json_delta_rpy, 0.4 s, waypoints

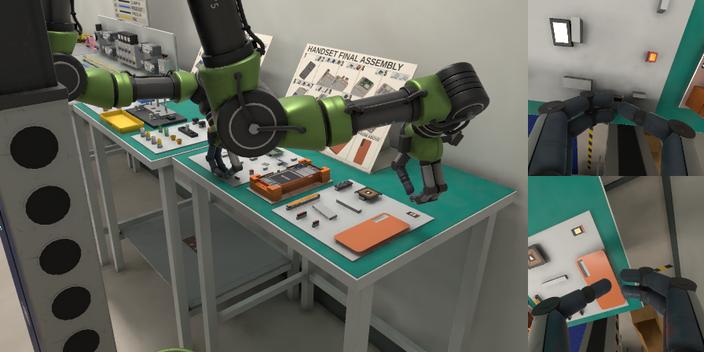R 484 -337 93, 0 0 -100, -26 -97 0, 10, tips 0 -14 129, 12 13 131, -12 13 131. L 348 133 3, 0 -1 -100, 5 -100 1, 3, tips 0 11 130, 12 -12 131, -12 -8 130. Base. Camera -229 -817 527, 54 73 -43, 80 -60 -2

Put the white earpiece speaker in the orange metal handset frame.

{"right": {"position": {"x": 0.0, "y": -0.1, "z": -0.1}, "thumb": {"thumb_x": 0.0, "thumb_y": -0.1, "thumb_z": -0.1}, "index": {"index_x": 0.0, "index_y": -0.5, "index_z": 0.2}, "middle": {"middle_x": 0.0, "middle_y": -0.5, "middle_z": 0.2}}, "left": {"position": {"x": 10.7, "y": -10.7, "z": 13.1}, "grip": 0.00, "thumb": {"thumb_x": 0.0, "thumb_y": -2.9, "thumb_z": -1.3}, "index": {"index_x": 0.0, "index_y": 4.0, "index_z": -2.0}, "middle": {"middle_x": 0.0, "middle_y": -0.7, "middle_z": -0.1}}}
